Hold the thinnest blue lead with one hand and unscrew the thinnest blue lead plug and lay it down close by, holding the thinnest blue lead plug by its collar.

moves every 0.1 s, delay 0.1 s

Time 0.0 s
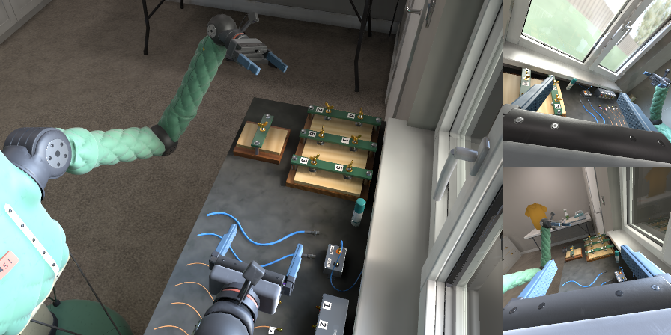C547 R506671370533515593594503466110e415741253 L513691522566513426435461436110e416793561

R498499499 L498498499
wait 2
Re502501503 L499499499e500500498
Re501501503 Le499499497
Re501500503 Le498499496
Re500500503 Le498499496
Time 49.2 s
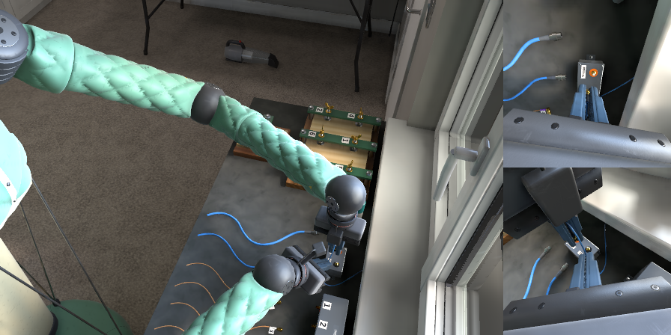C547 R545750405563561549562500422001e413721296 L551752416502600499590498457007e464708510

R489497495500498501500 L493498492497538491500
R488498496500497500500 L494499491498538489500
R488499496500497500500 L494499491498537487500
R489500495500497500500 L494499491498536486500
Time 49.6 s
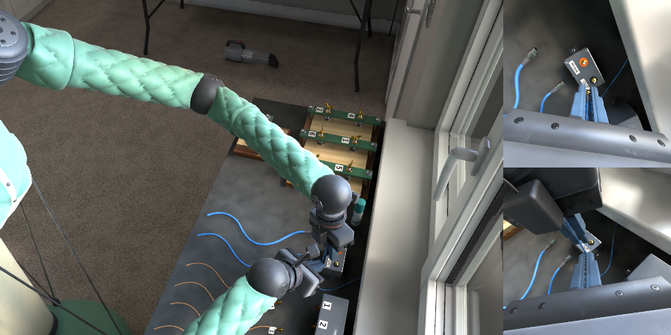C547 R540749403560561552566500425001e411721292 L548752412512599491545486412007e463705517

R489501495 L494500491499535484500
R489502495500497500500 L494501490500534481500
R489503495500497500500 L494502490500533479500
R490504494500497500500 L494503489501533477500
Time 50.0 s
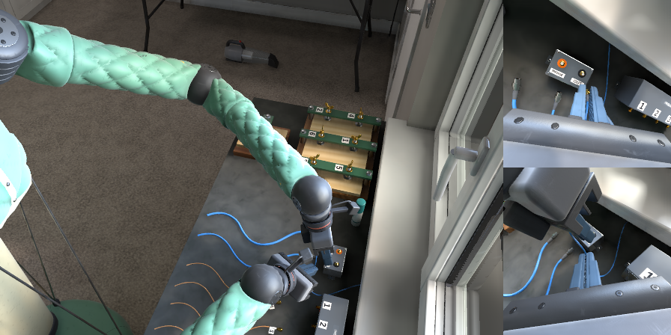C547 R536750401558561554569500427001e408720288 L546753408528594479490481402007e461702525

R490506494500497500500 L494503488501530476500
R491508493501497500500 L494505487499523475500
R491510492 L494508486496516476500
R492512491500499501500 L494511486493508480500
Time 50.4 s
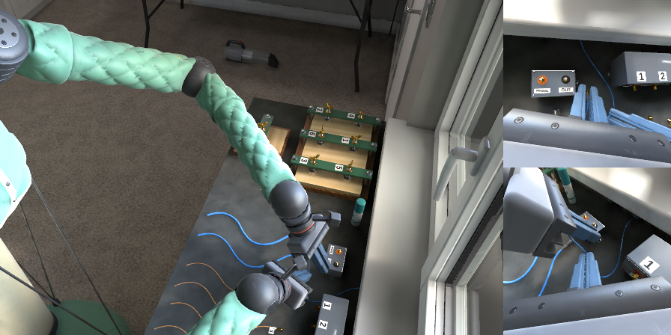C547 R532753399555561557572500430001e406720284 L544755403547581464446494416007e455703533

R494513491e500497497 L496513489492502485500
R497513493500499500500e501498499 L497513492494500491500
R498512495 L498511495496500496500
R498510497 L498510497
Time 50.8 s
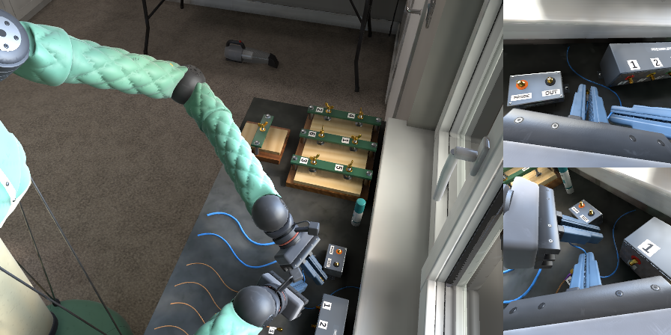C547 R530759395554561557572500431001e403720282 L543761399560565453439500421007e448711534

R499505498 L498506498
R499501499 L498502499
hold
R498499500
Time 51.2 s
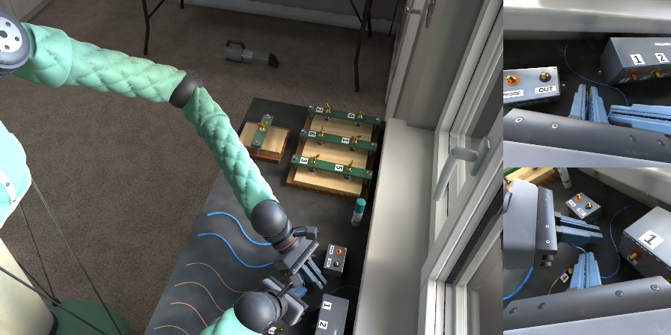C547 R530763394554561558573500431001e403721282 L542764398561563452439499421007e446714533

hold
L499498500500500499510
L499498500500500499509
hold
hold
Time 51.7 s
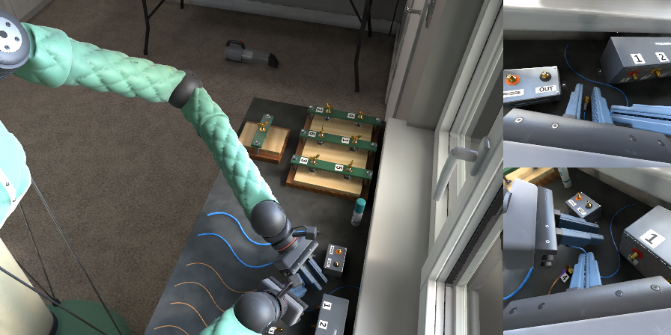C547 R530763394554561558573500431001e403721282 L542764398561563452439500421017e446714533

R499498499500500500512
L497495500
L496491501500500500504
R498498500 L494485504
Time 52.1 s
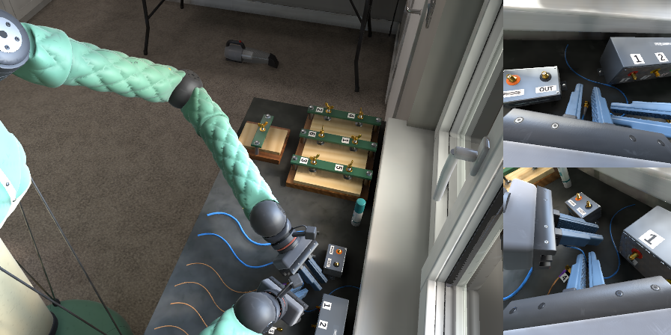C547 R530763394554561557573500431007e403721282 L542764398561563452439500421016e446714534

R497497499 L491480506501500500512
R495493496 L489474507
R491487492500500500513 L488470508500500500508e503486510
R486479487 L487468508e503485512
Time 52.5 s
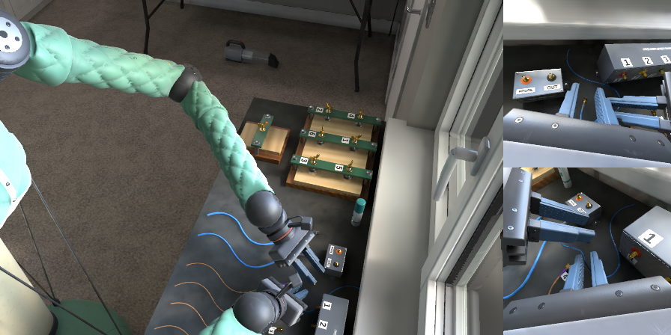C547 R529762394554562557573500431013e402721281 L539756401561563453439500421028e445711538

R484471483500500500512 L486467508500500500506e502486511
R485464484 L487470507e502488509
R488458488500500500507 L489473507500500500503e502488508
R491463492 L491479506
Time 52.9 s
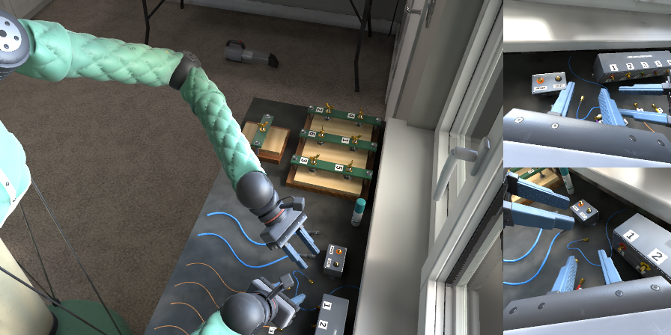C547 R523750388554562557572500431038e398717273 L534743404561563453439500421042e445704544

R494469496 L494484505
R497482498 L496491502
hold
hold
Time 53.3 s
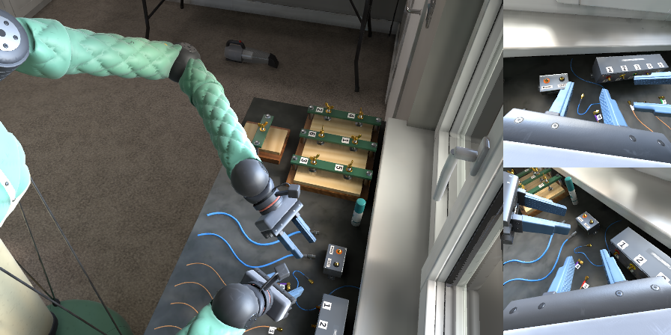C547 R521738385554562557572500431045e398713269 L531736407561563452439500421045e445701548

hold
hold
hold
hold
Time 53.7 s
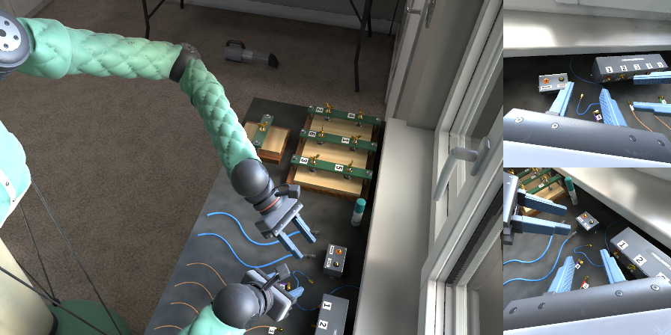C547 R521738385554562557572500431045e398713269 L531736407561563452439500421045e445701548

hold
hold
hold
hold
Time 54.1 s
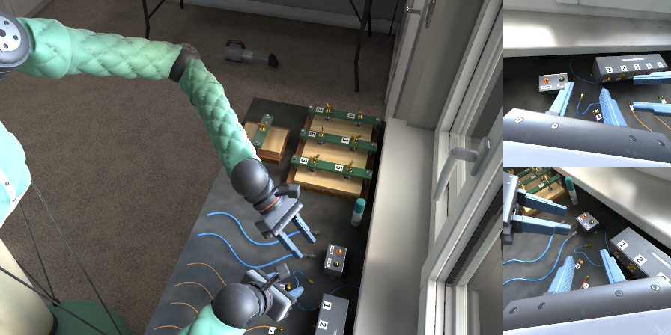C547 R521738385554562557572500431045e398713269 L531736407561563452439500421045e445701548

hold
hold
hold
hold
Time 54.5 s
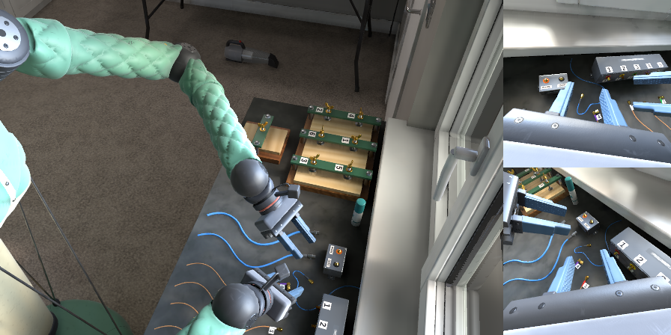C547 R521738385554562557572500431045e398713269 L531736407561563452439500421045e445701548

done
